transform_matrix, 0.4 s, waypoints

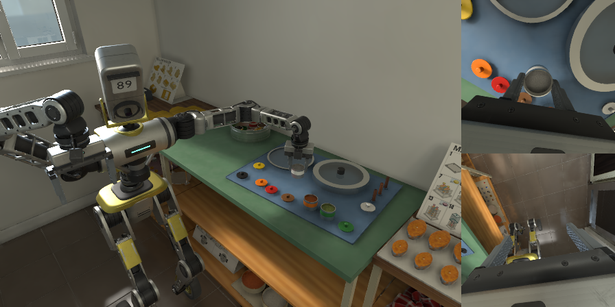R 386 -254 1202, 0 0 -100, 0 -100 0, 110. L 394 549 919, -5 9 -99, 85 52 0, 53. Base. Camera 1099 -385 1641, -68 55 -49, 64 76 -4
right matrix: 1.000 0.000 0.000 0.386 0.000 -1.000 0.000 -0.254 0.000 0.000 -1.000 1.202; gripper: 0.110
left matrix: -0.519 0.853 -0.052 0.394 0.848 0.521 0.094 0.549 0.107 0.005 -0.994 0.919; gripper: 0.053
base: 0.000 0.000 0.000

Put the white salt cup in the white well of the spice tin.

left matrix: -0.519 0.853 -0.055 0.261 0.848 0.522 0.092 0.604 0.107 0.001 -0.994 0.945; gripper: 0.044
